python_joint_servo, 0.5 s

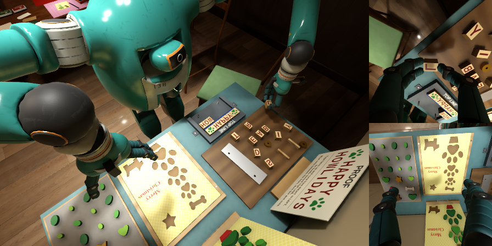R joints 114 90 -90 121 111 -86 -38, 371 -289 265, 0 0 -100, 0 100 0, 126, tips 0 -75 146, 12 74 147, -12 74 147. L joints 98 80 -107 113 -86 61 9, 411 313 77, 0 0 -100, 75 -66 0, 26, tips 0 22 146, 12 -21 147, -12 -21 147. Torso joints 477. Base. Camera 557 -248 664, -43 32 -85, 63 78 -3
right.servo_j([1.985, 1.579, -1.579, 2.114, 1.937, -1.497, -0.661])
right.gripper.move(0.126)
right.move_thumb(0.000, -0.075, 0.146)
right.move_index(0.012, 0.074, 0.147)
right.move_middle(-0.012, 0.074, 0.147)
left.servo_j([1.716, 1.391, -1.865, 1.970, -1.506, 1.057, 0.152])
left.gripper.move(0.026)
left.move_thumb(0.000, 0.022, 0.146)
left.move_index(0.012, -0.021, 0.147)
left.move_middle(-0.012, -0.021, 0.147)
torso.move(0.477)
base.move(0.000, 0.000, 0.000)

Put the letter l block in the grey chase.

right.servo_j([1.985, 1.591, -1.579, 2.121, 1.937, -1.496, -0.665])
left.servo_j([1.728, 1.399, -1.860, 1.984, -1.501, 1.072, 0.159])
left.gripper.move(0.011)
left.move_thumb(0.000, 0.016, 0.144)
left.move_index(0.012, -0.016, 0.146)
left.move_middle(-0.012, -0.016, 0.146)
base.move(-0.003, -0.003, 0.000)
